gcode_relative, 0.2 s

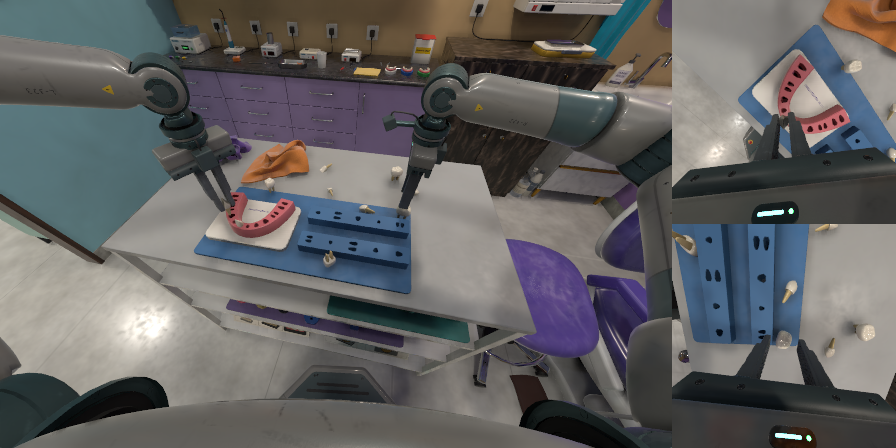R 578 -162 99, 2 2 -100, 97 -25 1, 50. L 508 293 125, 0 0 -100, 75 -66 0, 16. Base. Camera 132 4 516, 63 3 -77, 5 -100 0

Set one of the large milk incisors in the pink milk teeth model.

T1 G91 G1 X0.4 Y-2.9 Z-1.4 A-0.6 B0.6 C-3.0 S49.8
T2 G91 G1 X0.0 Y0.0 Z0.0 A0.0 B0.0 C0.0 S0.0
